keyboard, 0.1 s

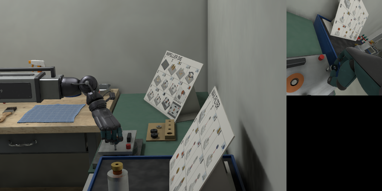R -135 583 1383, 1 100 0, 60 -1 -80, 4, tips 16 30 104, 18 64 105, 7 34 78, -8 30 71, -17 31 63. Base. Camera 1573, -1 28 96, 100 4 0

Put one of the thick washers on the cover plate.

> d1 f1 w2 i2 j1 x3
